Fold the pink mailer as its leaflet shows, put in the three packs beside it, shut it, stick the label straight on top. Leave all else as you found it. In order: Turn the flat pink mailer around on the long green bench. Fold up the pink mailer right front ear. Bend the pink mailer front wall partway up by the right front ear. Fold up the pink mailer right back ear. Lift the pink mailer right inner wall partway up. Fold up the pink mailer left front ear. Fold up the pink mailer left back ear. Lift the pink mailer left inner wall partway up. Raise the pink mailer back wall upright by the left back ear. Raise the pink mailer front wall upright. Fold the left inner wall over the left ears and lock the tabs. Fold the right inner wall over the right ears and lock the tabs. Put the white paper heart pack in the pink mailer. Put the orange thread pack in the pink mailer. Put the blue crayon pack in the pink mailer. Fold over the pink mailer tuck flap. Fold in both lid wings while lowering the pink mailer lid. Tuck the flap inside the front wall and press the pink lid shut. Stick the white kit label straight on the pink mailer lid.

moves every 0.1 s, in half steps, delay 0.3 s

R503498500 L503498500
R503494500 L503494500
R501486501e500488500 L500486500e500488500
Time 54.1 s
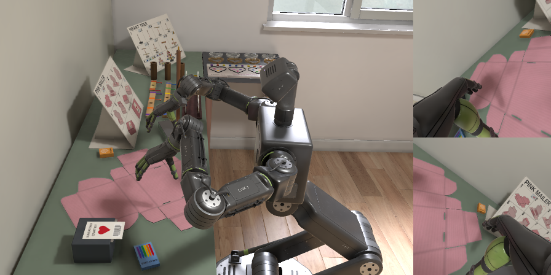C529 R464712640500600500400500507096t515488623i521606624m504606625r487607622l472604602e516694703 L467711556500600500600500493096t515512623i521394624m504394625r487393622l472396602e506684482

R500474500e500476500 L500474500e500476500
R501462499e500466500 L503462500e500466500
R503454500e499460499 L503454500e499460501
R503448500e499454499 L503448500e499454501
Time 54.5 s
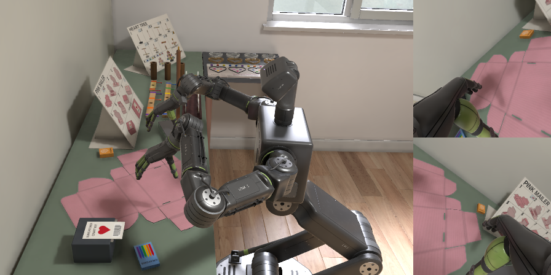C529 R464708640500600500400500507096t515488623i521606624m504606625r487607622l472604602e516691703 L467707556500600500600500493096t515512623i521394624m504394625r487393622l472396602e506681482

R501450499e499454499 L503450500e500454500
R501458499e500460500 L501458499e500460500
R503458500e500460500 L501458499e500460500
R503456500e500458500 L503456500e500458500
